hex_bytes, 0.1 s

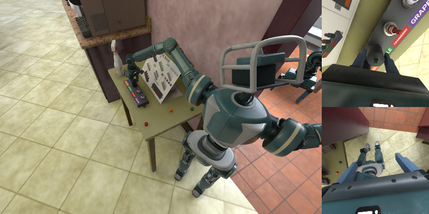R 632 547 528, -1 100 -1, 75 0 -66, 110. L -203 820 908, 1 100 0, -67 0 -74, 50. Base. Camera 907, 1 78 62, 100 -1 0

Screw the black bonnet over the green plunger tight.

8008008008008008000007FD8027FC80D8095638BF800800800
